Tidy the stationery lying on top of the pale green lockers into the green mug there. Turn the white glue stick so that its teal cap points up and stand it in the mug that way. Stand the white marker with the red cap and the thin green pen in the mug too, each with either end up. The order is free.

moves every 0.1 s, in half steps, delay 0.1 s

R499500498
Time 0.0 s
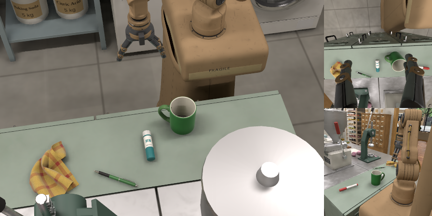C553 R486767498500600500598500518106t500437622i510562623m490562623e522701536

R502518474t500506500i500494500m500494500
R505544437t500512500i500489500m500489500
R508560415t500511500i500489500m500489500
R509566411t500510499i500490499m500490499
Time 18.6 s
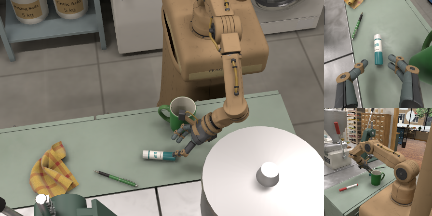C553 R512806446433574495508514599041t500472622i510528623m490527623e544740496

R496500499
hold
hold
hold
R492524496500498500500
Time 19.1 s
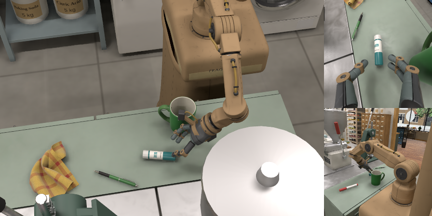C553 R511806446433574495508514599041t500472622i510528623m490527623e544740496

R485546494t500502500i500497499m500498500
R485548494500498500500i500498499m500499500
R488538495t500506499i500495499m500495500
R493522498t500503500i500497500m500497500
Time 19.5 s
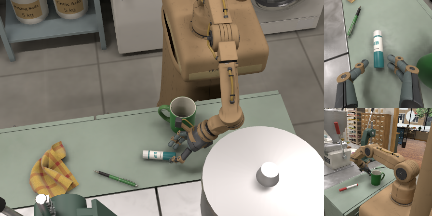C553 R509816445432574494507514599037t500474622i510525623m490526623e542748494

Rt500504500i500497500m500497500
Rt500500501i500500501
Rt500503500i500497500m500497500
Rt500501500i500499500m500499500
Rt500505500i500495500m500496500
Rm500496500
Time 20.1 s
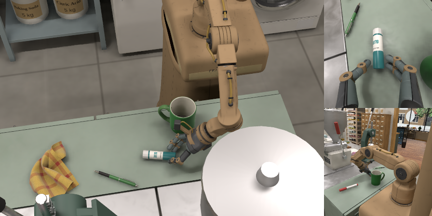C553 R509816445433574494507514599028t500479622i510521623m490521623e542748494

Rt500504500i500496500
Rt500505500i500495500m500496500
Ri500495500m500496500
Rt500499500i500495500m500501500
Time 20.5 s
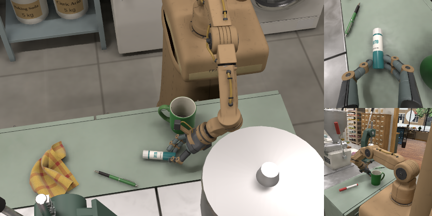C553 R509816445433574494507514599020t500483622i510516623m490518623e542748494

Rt500499500i500495500
Ri500495500
Rt500503500i500499500m500499500
Rt500507498i500497498m500496499
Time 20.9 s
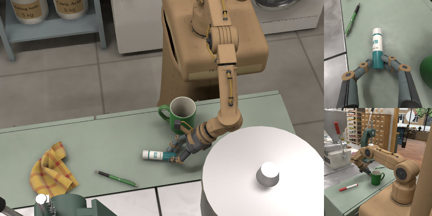C553 R509816445433574494507514599020t500482623i510512623m490519623e542748494

Rm500495499
Rt500507498i500495498m500495499
Rt500507498m500494499
Rt500508497i500494498
Ri500493498m500493498
Rt500509497i500492498
hold
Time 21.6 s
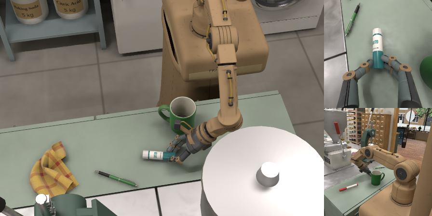C553 R509816445433574494507514599016t500484622i510513623m490517623e542748494

hold
hold
R497490499
R498478501
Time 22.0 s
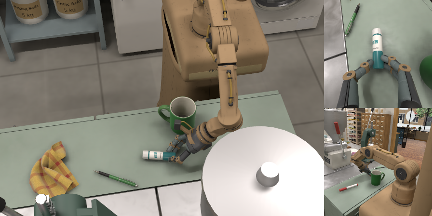C553 R509816445433574494507514599016t500484622i510512623m490517623e542747494

R498472501497502499500t500509497i500493497m500492498
R498472501494506500500
R499472503487516498500i500496498m500491497
R499472504480524496500
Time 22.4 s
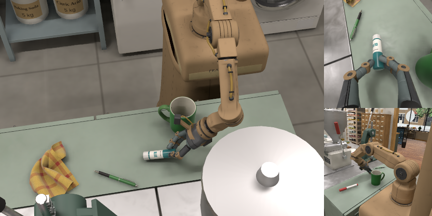C553 R509809445433574494513519597012t500486622i510506621m490518623e542742495

R497472503475528495500t500506498i500499500m500491497
R497472503475528495500t500504499i500501501m500492498
R499474504478528497500
R500474506478528497500t500505498
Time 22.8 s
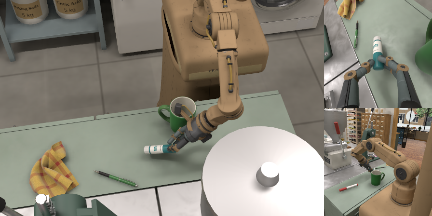C553 R509803446434575494533536587012t500485622i510506621m490517623e542737497

R500472506475526495500t500506498
R500474506475526495500
R500474506475528495500
R500474506475528495500
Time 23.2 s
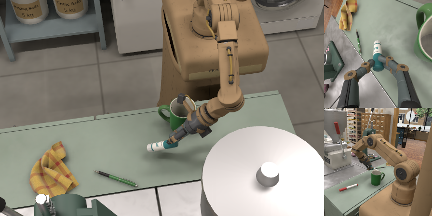C553 R509797448436576493551550570012t500486622i510507622m490517623e541731499

R500474506476528497500
R499474509476528497500
R499474511475528495500
R501474508475528495500
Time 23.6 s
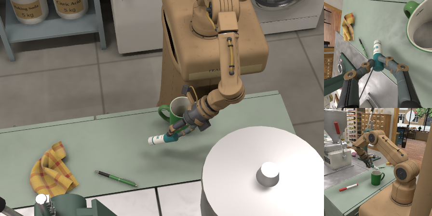C553 R510792450436577492565559547012t500486622i510507622m490517623e541725502

R501474508477528495500
R501474510477526495500
R499476511476526497500
R499476511476528497500
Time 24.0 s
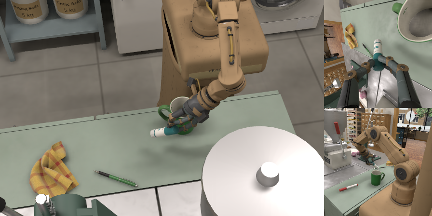C553 R510786452437577491575563521012t500486622i510507622m490517623e541720505

R499476511475528495500
R502476512475528495500
R502476512477528495500
R500476513477528495500
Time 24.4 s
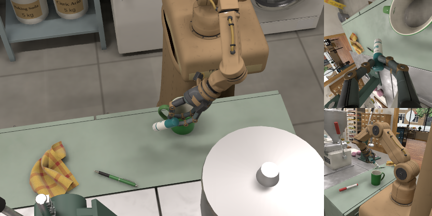C553 R511780454438578489578562493012t500486622i510507622m490517623e541716509

R501476515476528497500
R501476515476528497500
R501478515475526495500
R503480516475526495500
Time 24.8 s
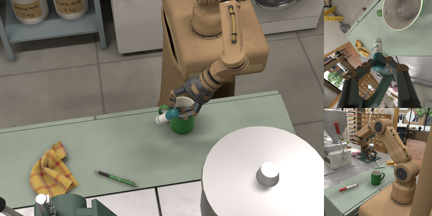C553 R511775458438577487576555465012t500486622i510507622m490517623e541711514

R503480516477528495500
R501480516477528495500
R502480518475528495500
R502482520476528497500
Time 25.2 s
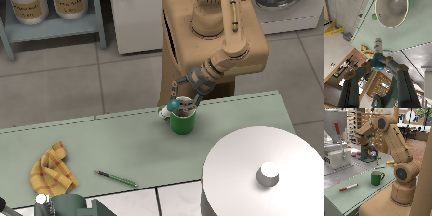C553 R512771462438577486567543440012t500486622i510507622m490517623e541707519

R502484520478528497500
R502486520477528495500
R503488522475526495500
R504490524475526495500
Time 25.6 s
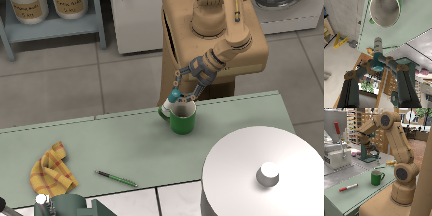C553 R513767467437576485554529421012t500486622i510507622m490517623e541704524

R504496524475528495500
R504502524477528495500
R503508522477528495500
R502516520478528497500
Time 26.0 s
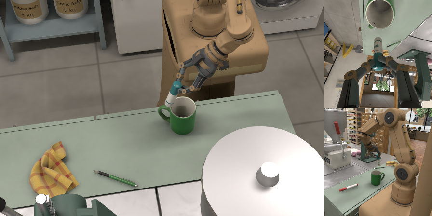C553 R515767472437575483537511408012t500486622i510507622m490517623e541702529

R502522514482520497500
R501524508489512497500
R499514503
hold
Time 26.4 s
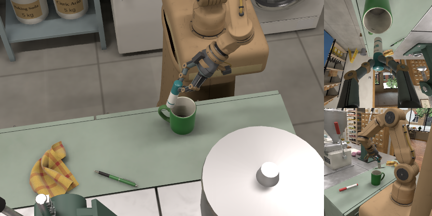C553 R515772475436575483527501404012t500486622i510507622m490517623e542702529

hold
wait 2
R497502497
hold
R499500496t500504499m500491497
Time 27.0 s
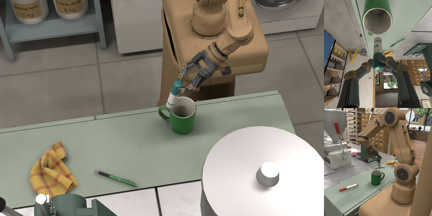C553 R515772474436575483527501404012t500486622i510507622m490517623e542702528

hold
R497500499
hold
R497502499502500493500
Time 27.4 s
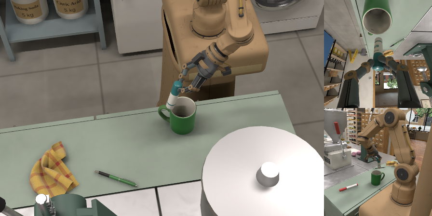C553 R515772474436575483527501404012t500485623i510507622m490517623e542702528

R499504498506500479500
R498506501509500470500
R497506499510498467500
R499524498508498474500
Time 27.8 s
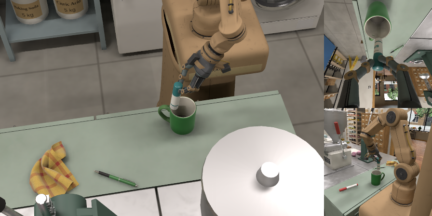C553 R516773475452587488528502404012t500485623i510507622m490516623e539701529

R499558498
R497582499t500506498i500499500
R499588498t500508497i500498499m500491497
R500574500t500509497i500497499m500490497
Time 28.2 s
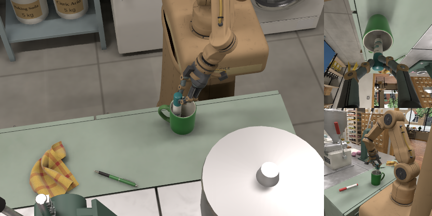C553 R516789474456589489528502404011t500486623i510506621m490516623e538705522

R500548500t500510496i500497499m500489496
R500524500t500511495i500496498m500488495
R498510501t500512495i500496498m500486495
Rt500508497i500499500m500492498
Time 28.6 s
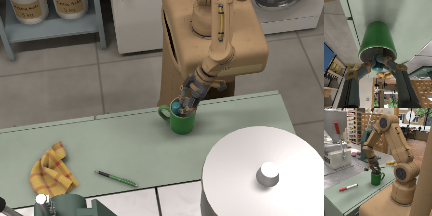C553 R516796475456589489528502404000t500494619i510502620m490508620e539708518

R497500499t500504499i500499501m500498501
Rt500499501i500501501m500502502
Rt500497501i500502501m500503502
Rt500491502i500508502m500507502
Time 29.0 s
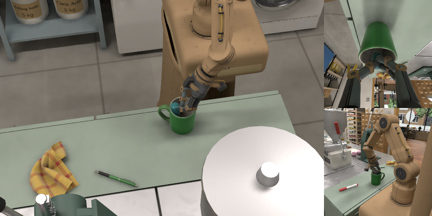C553 R516796475456589489528502404000t500495619i510504621m490508621e539708518

Rt500485503i500515502m500512502
Rt500485502i500516501m500512501
Rt500487502i500511501
Rt500494500
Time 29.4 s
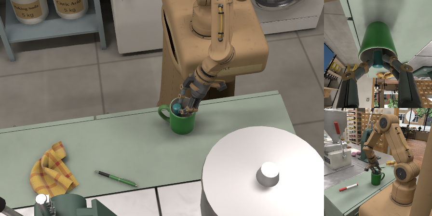C553 R516796475456589489528502404026t500479622i510519623m490520623e539708518

Rt500498500
hold
Rt500501500i500501500
hold
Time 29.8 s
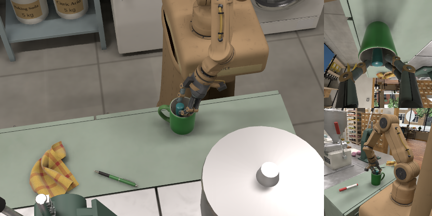C553 R516796475456589489528502404029t500477622i510521623m490521623e539708518

hold
R497472499
R505448496t500499500i500502500m500501500
R539456490501506496500
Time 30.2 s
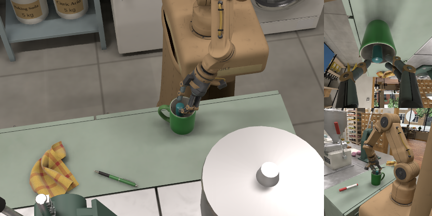C553 R516790474456589489528502404029t500478622i510521623m490522623e539705521

R574474480501512491500
R593494474500514487500t500499500
R598512472500514487500
R601522474502516487500
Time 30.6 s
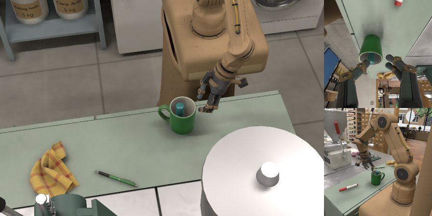C553 R535788470462592493519500402032t500477622i510523623m490522623e545708518

R601524474502516487500
R597528475500514487500
R597532475499514485500
R595536475499514485500
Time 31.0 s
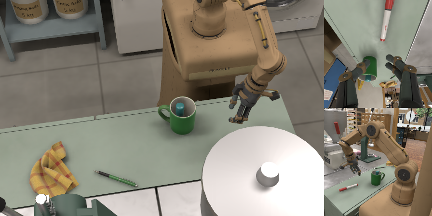C553 R558794465469595498507500400032t500476622i510523623m490522623e555719510

R593542474499514485500
R585554477499514485500
R572560481498514488500
R542540488499510492500
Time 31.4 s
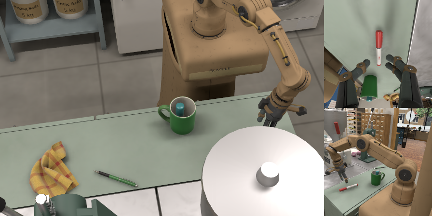C553 R576805460477597501496500400032t500476622i510523623m490522623e564735504

hold
hold
hold
R499526498
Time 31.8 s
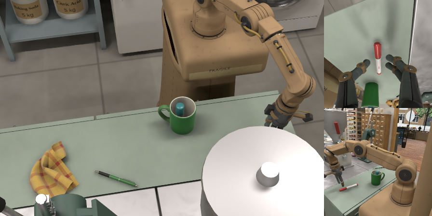C553 R578807460479598502495501400032t500476622i510523623m490522623e564738503

R499550498499498498500t500502500i500497500m500498500
R497552499t500503499i500497499
R496542499t500502500i500498500
R496522499t500504499i500497499m500498499
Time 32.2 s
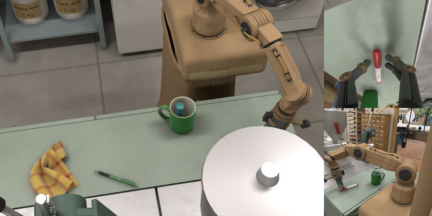C553 R578817459480598502496501400028t500478622i510521623m490521623e565743502

R497506499t500508498i500493498m500494498
Rt500501500i500499500m500499500
Rt500500501i500499501m500500501
Rt500502501i500498501m500498501
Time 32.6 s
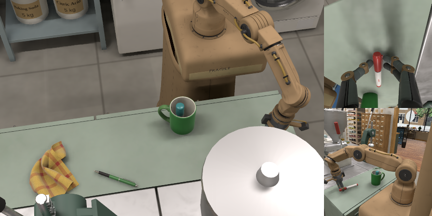C553 R578818459480598501496500400022t500482621i510518623m490518622e565743502

Rt500503501i500496501
Rt500504500i500495500m500496500
Rt500499500i500499500m500496500
Rm500496500
